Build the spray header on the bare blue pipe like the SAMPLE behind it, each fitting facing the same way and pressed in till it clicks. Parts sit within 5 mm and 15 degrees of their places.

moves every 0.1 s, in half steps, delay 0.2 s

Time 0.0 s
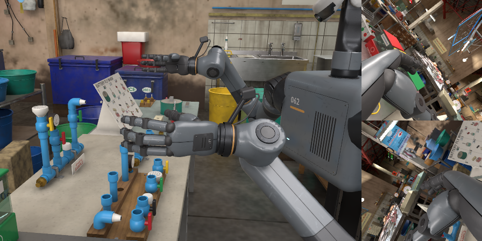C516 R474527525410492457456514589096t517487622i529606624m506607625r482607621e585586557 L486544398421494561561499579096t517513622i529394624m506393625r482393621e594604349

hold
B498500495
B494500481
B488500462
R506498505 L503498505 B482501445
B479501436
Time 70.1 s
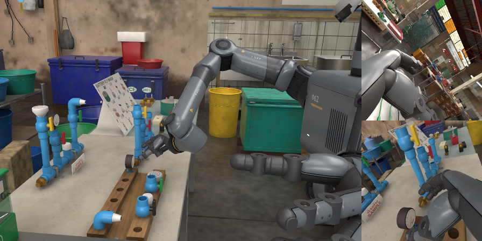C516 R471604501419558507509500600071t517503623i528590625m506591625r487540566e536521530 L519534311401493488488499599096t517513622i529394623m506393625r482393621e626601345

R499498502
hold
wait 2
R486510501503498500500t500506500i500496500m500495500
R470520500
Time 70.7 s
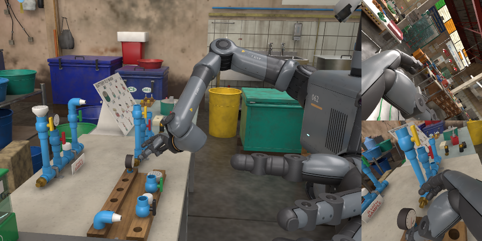C516 R471604501419558507509500600071t517503623i528590625m506591625r487540566e536521530 L519534311401493488488499599096t517513622i529394623m506393625r482393621e626601346

R463526500503496500500t500506500m500495500
R465524501t500505500i500496500m500495500
R469520502t500505500i500496500m500495500
R475518502i500496500m500495500
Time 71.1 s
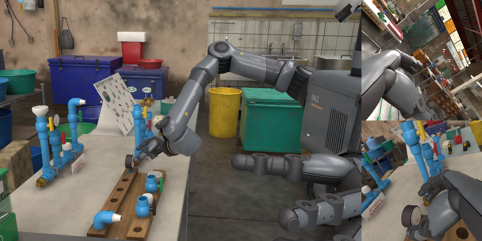C516 R464608501419558507507498600061t517509623i527586625m506586625r487540566e534525527 L519534311401494488488499599096t517513622i529394623m506393625r482393621e626601346

R486510501t500504500i500496500m500495500
Rt500504500i500496500m500495500
Rt500504500i500495500m500495500
Rt500504500i500495500m500495500
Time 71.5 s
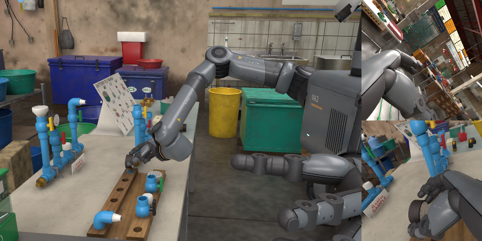C516 R460611501418557506507498600050t517514623i527581625m506580625r487540566e533527526 L519534311401493488488499599096t517513622i529394623m506393625r482393621e626601345

R500500500t500504500i500495500m500495500
Ri499495500m500500499
Rt499498500i499494500m500501500
Ri499494500
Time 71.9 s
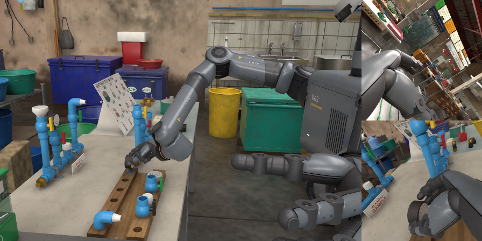C516 R460611501418557506506498600042t517517624i526576625m506576625r487540566e533527526 L519534311401493488488499599096t517513622i529394623m506393625r482393621e626601345

Rt500505499i500497499m500497499
Rt501517497i499492498m500492498r500500498
R501488498t502527494i499487496m500487496r500500497
R501466498t502529493i499485496m500487496 L500500500
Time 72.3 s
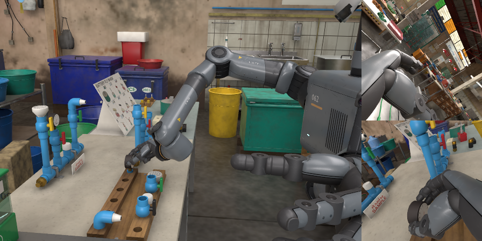C516 R460611502418557506507498600041t517517623i526572625m506576624r487540566e533527526 L519534311401493488488499599096t517513622i529394623m506393625r482393621e626601346

R500446500i499485496m500486496r500500497
R503434503r500500497e516458512
R518436516m500485496
R545444540t504528492r500500497
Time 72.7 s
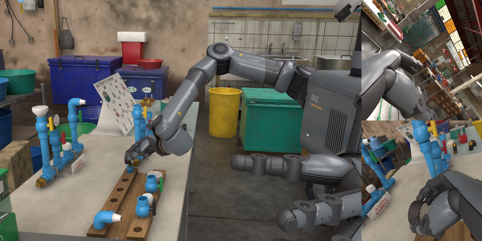C516 R460603501418558506506498600037t516519623i526571624m506575624r487540563e535521528 L519534311401493488488499599096t517513622i529394623m506393625r482393621e626601345

R562452563 L500498503
R563454580
R555452586m500486496r500501498
R545450588
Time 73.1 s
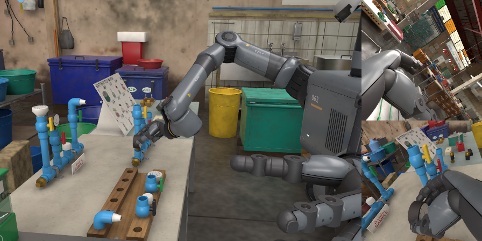C516 R470591511418558506506498600037t516519623i526571624m506575624r487540559e547512542 L519534311401493488488499599096t517513622i529394623m506393625r482393621e625601345

R535450587499500502500 L501502498
R530450590r500501499 L501500498
R526450592498500499500
R522448594
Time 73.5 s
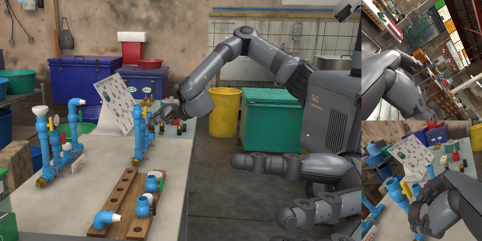C516 R479580530418557505506499600037t516520623i526571624m506575624r487541558e569511560 L519534311401493489489499599096t517513622i529394623m506393625r482393621e626601346

R517454584
R513464564
R505478539
R500490516500500503500
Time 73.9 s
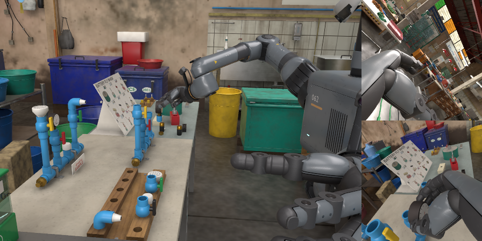C516 R483570549419558504505500600037t516520623i526571624m506575624r487542557e591520570 L519533311401493489489499599096t517513622i529394623m506393625r482393621e625601345

Rt505528493r500501499
hold
hold
hold
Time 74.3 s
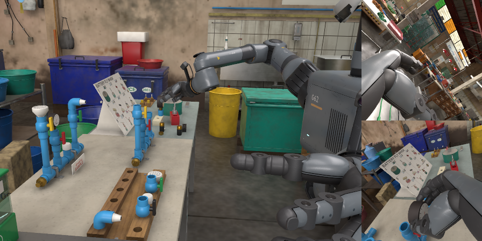C516 R483568552418557504505500600037t516519623i526571624m506575624r486543557e593521571 L519534311401493488488499599096t517513622i529394623m506393625r482393621e625601345

hold
R501500498
hold
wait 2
R473500503498500493500
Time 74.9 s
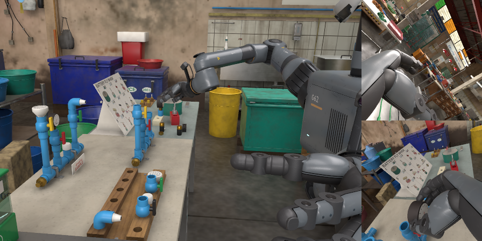C516 R483568552418557504505500600037t517519624i526571624m506574624r486543556e593521571 L519534311401493488488499599096t517513622i529394623m506393625r482393621e625601345

R444500506495498485500
R421500508493496481500
R414500510493496481500
R428504509495496482500
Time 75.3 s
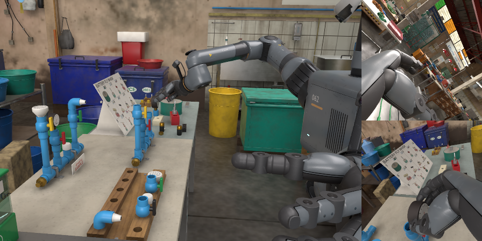C516 R473568553424564502504503600037t517519624i526571624m506574624r486543556e583516568 L519534311401493488488499599096t517513622i529394623m506393625r482393621e625601345

R449512506495496488500
R473518503498498493500
R490518502
R493510502
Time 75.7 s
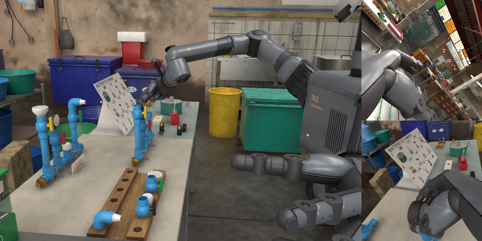C516 R461571554430572498502505600037t517519624i526571624m506574624r486543556e573513563 L519534311401493488488499599096t517513622i529394623m506393625r482393621e625601345

R492506501500500503500t502529492i499486497
R502504501499500513500 L499500502
R514506502499500523500
R523512501500500527500
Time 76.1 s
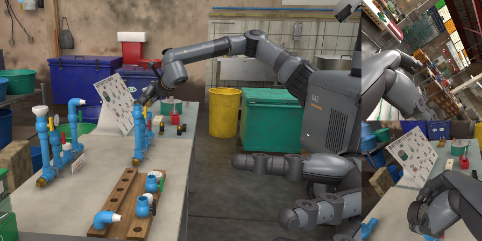C516 R460573554428569498502506600037t517519624i526570625m506574624r486543556e572513563 L519534311401493488488499599096t517513622i529394623m506393625r482393621e625601345

R521514500500500527500
R511510499500500516500 L501500498
R503504500500500506500
hold
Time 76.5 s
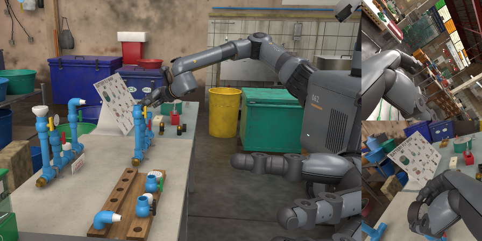C516 R464575554417556497501507600037t517519624i526570625m506574624r486543556e577516565 L519534311401493488488499599096t517513622i529394623m506393625r482393621e625601345

hold
R500510500t503535489i499484496m500484495
R500520500t506548478i498476492m500476490
R500526500t506550476i498475491m500475489
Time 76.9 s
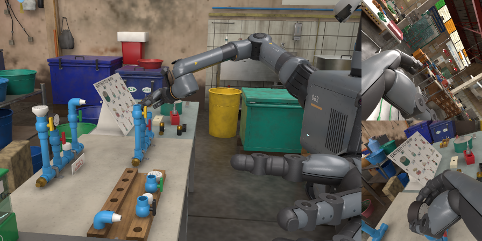C516 R464576554417556497501506600037t517519624i526570625m506574624r486543556e576516565 L519534311401493488488499599096t517513622i529394623m506393625r482393621e625601346

R499534502t507552475i498472491m500472489e485496492
R497544503i498472490
R497550503
R496552505
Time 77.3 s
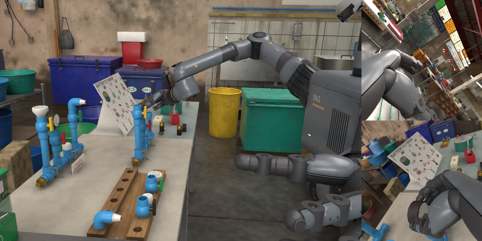C516 R464577553415553498501505600036t518521623i526571625m506574624r486543556e575515564 L520534310401493488489499599096t517513622i529394623m506393625r482393621e625601346

hold
hold
R496534505
R499518504
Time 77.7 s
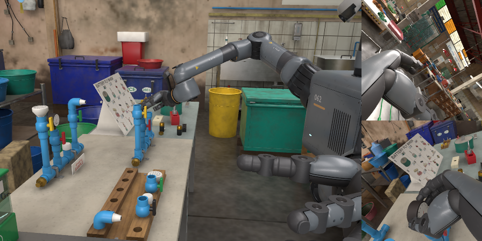C516 R464577553415552498501504600036t519520624i526571625m506574624r486543556e574515564 L521534310401493489489499599096t517513622i529394623m506393625r482393621e625601346

R497504503
R499492502
R499492502
hold
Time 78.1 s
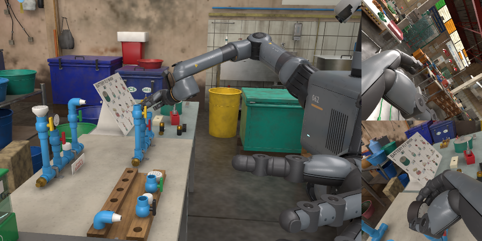C516 R464576554417556498501506600035t517520624i526570625m506574625r486543556e576516565 L519534311401493488488499599096t517513622i529394623m506393625r482393621e625601345

R502494501 L500500500
L499500502
Rt505541484i498479493m500479492
Rt502515497i499493498m500492498
